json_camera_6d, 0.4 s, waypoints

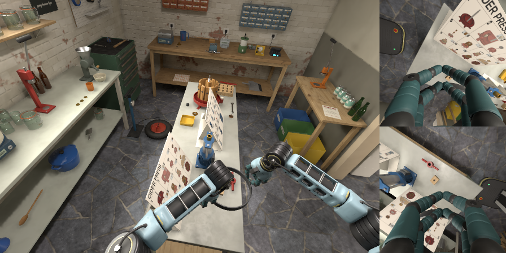R 267 217 818, -14 57 81, 36 79 -49, 0, tips 19 -6 130, 19 7 131, -19 7 130, -19 -7 130. L 50 268 741, -16 57 81, -37 -79 49, 0, tips 19 6 130, 19 -8 130, -19 -7 130, -19 6 130. Base. Camera 1022, 6 -75 -66
{"right": {"position": [0.267, 0.217, 0.818], "rotation": [0.923, -0.223, 0.313, 0.359, 0.794, -0.490], "gripper": 0.000, "thumb": [0.019, -0.006, 0.130], "index": [0.019, 0.007, 0.131], "middle": [-0.019, 0.007, 0.130], "ring": [-0.019, -0.007, 0.130]}, "left": {"position": [0.050, 0.268, 0.741], "rotation": [-0.916, 0.216, -0.338, -0.367, -0.793, 0.487], "gripper": 0.000, "thumb": [0.019, 0.006, 0.130], "index": [0.019, -0.008, 0.130], "middle": [-0.019, -0.007, 0.130], "ring": [-0.019, 0.006, 0.130]}, "base": [0.000, 0.000, 0.000]}

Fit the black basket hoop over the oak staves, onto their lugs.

{"right": {"position": [0.259, 0.218, 0.814], "rotation": [0.919, -0.221, 0.325, 0.363, 0.795, -0.486], "gripper": 0.000, "thumb": [0.019, -0.004, 0.130], "index": [0.019, 0.004, 0.129], "middle": [-0.019, 0.003, 0.129], "ring": [-0.019, -0.003, 0.129]}, "left": {"position": [0.058, 0.266, 0.741], "rotation": [-0.919, 0.222, -0.326, -0.364, -0.795, 0.486], "gripper": 0.000, "thumb": [0.019, 0.003, 0.130], "index": [0.019, -0.004, 0.129], "middle": [-0.019, -0.002, 0.130], "ring": [-0.019, 0.003, 0.130]}, "base": [0.000, 0.017, -0.022]}
